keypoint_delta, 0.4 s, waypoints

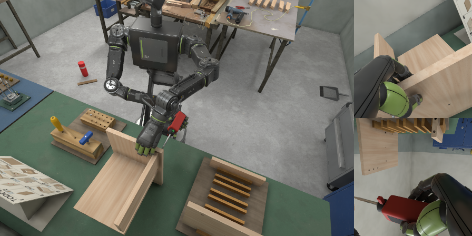R 38 734 571, 2 -65 -76, 79 48 -39, 37, tips 15 18 124, 21 70 125, 4 70 125, -12 69 122, -28 68 109. L -100 693 412, -20 98 0, 39 8 92, 11, tips 16 -34 123, 20 -60 125, 5 -60 125, -12 -61 122, -27 -61 110. Base. Camera 1778, 4 77 64, 100 -6 0

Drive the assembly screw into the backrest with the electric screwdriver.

R499500496511506495487492507t498520496i500489497m500495499r500497499l500499500 L501512500500499495509502515t506455471i500528487m500515493r501506498l500504499 B500500500
